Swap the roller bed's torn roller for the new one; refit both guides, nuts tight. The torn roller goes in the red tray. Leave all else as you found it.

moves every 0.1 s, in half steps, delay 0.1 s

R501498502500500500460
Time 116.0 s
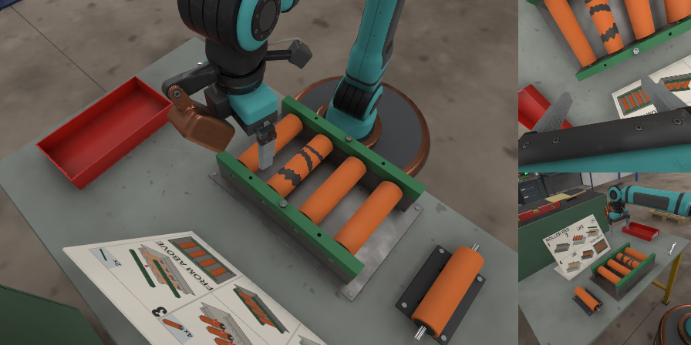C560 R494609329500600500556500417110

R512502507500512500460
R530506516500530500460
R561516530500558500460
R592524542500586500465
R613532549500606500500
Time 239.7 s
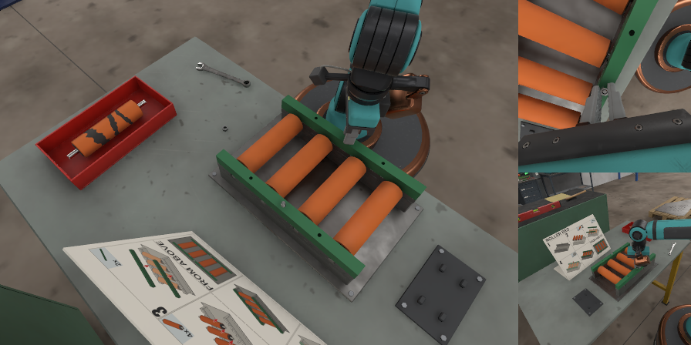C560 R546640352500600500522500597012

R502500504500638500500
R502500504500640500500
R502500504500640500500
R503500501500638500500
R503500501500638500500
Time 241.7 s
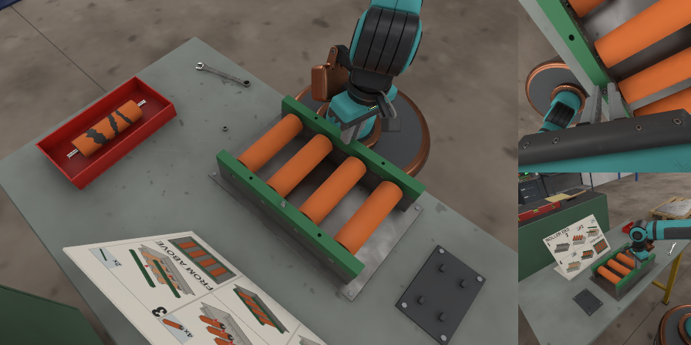C560 R546640352500600499409500458012

R502498504500576500500
hold
hold
hold
hold
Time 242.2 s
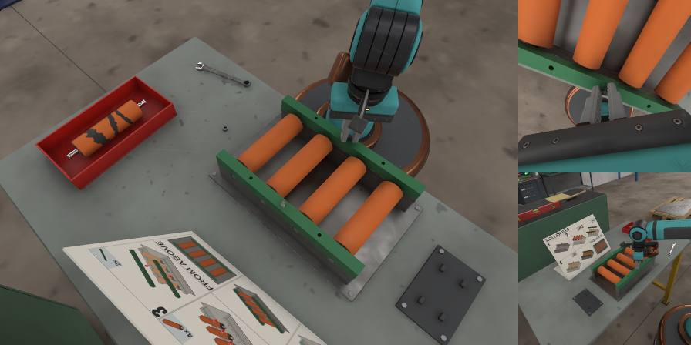C560 R546640352500600499401500511012

R501498502500500500500
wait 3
R502498504502456499510
R502498504502414499508
R502498504500378500500
R501498502500366500500
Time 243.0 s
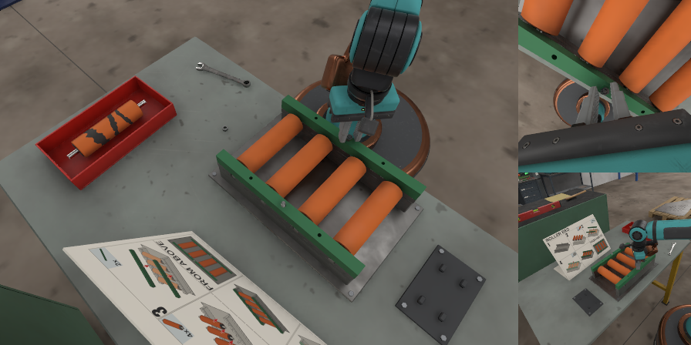C560 R546640352500600500402500482020

R501498502500362500500
R501498502500360500500
R501498502500358500500
R501498502498358501500
R501498502498358501500
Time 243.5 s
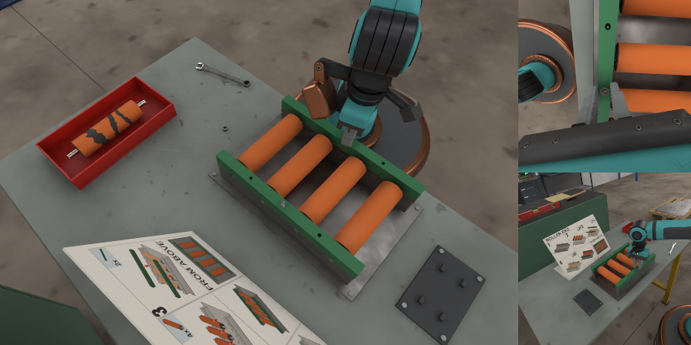C560 R546640352500600500464500407020

R501498502498360501500
R501498502500360500500
R501498502500360500500
R501498502500360500500
R501498502500360500500
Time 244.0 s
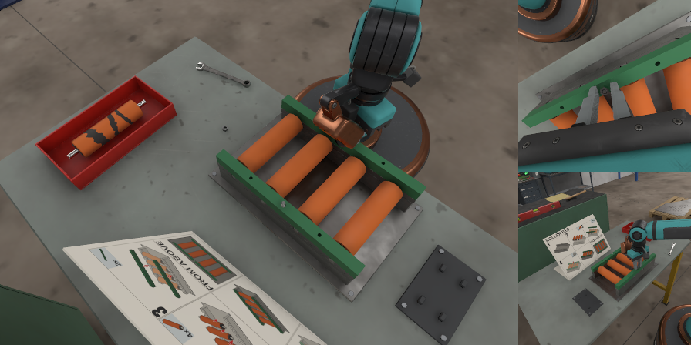C560 R546640352500600500562500421020

R502496504500358500500
R501498502500358500500
R501498502500358500500
R501498502500360500500
R501498502500360500500
